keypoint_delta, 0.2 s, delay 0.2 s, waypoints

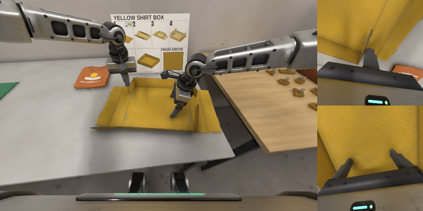R 65 383 309, -26 97 2, 8 0 100, 110. L -153 337 407, -1 100 0, -99 -1 -15, 0. Base. Head 0 52. Camera 400, 0 78 62, 100 0 0

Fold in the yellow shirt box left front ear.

R500506500500500495501501504 L482485487500500501500500501 B500500500 E500500
